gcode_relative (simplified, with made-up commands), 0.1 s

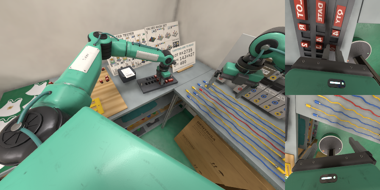R 560 -142 232, 0 0 -100, 0 -100 0, 110. L 671 181 41, -1 0 -100, -62 -78 1, 19. Base. Head 29 51. Camera 122 38 562, 55 31 -78, 49 -87 0

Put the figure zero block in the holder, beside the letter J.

T2 G91 G1 X0.0 Y0.0 Z0.0 A0.0 B0.0 C0.0 S34.2
